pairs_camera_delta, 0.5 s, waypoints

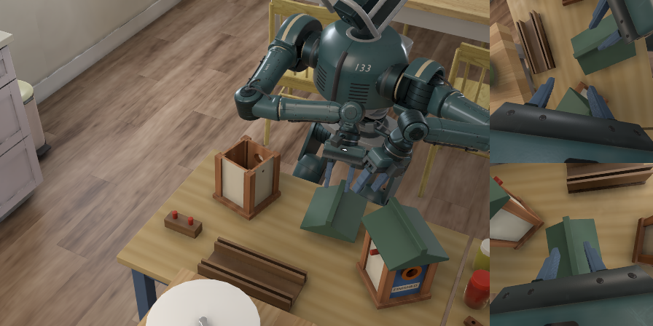R 257 63 1713, -18 96 20, -95 -22 24, 46. L 312 62 1572, -41 72 56, 78 -3 62, 63. Base. Camera 1304, 1 -77 -64

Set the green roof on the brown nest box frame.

R: position x=+4 y=+45 z=+37 rotation rx=-0.3 ry=+1.2 rz=+0.6 | L: position x=-1 y=-1 z=+0 rotation rx=-0.1 ry=+0.1 rz=+0.0 | base forward=+0 left=+0 turn_left=+0.0
